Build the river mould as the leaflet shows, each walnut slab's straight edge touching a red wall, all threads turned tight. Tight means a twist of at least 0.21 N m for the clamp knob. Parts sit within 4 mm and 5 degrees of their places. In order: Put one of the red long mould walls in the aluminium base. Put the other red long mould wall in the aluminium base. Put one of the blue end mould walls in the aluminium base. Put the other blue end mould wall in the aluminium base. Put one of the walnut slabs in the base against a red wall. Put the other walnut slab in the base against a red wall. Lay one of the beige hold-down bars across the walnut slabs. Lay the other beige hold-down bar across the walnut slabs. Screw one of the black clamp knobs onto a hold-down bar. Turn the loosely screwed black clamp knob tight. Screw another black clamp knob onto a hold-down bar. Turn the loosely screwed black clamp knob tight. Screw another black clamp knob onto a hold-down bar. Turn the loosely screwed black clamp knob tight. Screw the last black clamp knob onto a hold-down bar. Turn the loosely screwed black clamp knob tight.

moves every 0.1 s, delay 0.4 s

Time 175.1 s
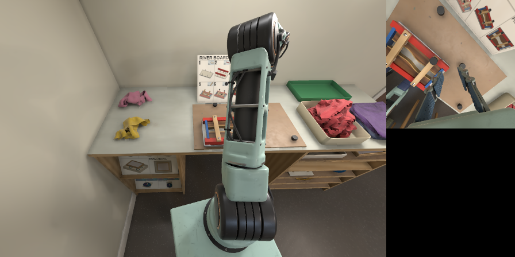C550 R582622407500600500540500592044e534529336

R512524507500466500500
R508530505501479500500
R504530502501490500500
R501528500500496500500
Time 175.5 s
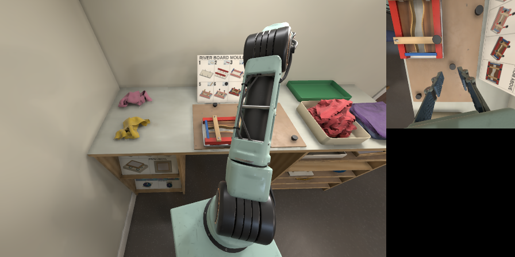C550 R590623411500600500470500595044e544535339

R500527500
R500526500
R500522500
R500519500
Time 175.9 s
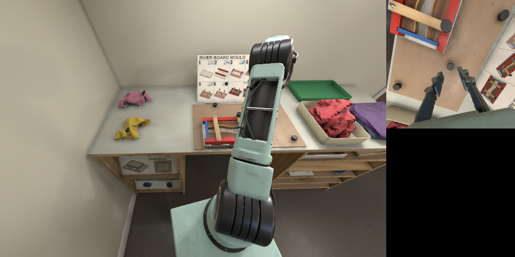C550 R594637413500600500437500578044e550542341

R500511500
R500504500
hold
hold
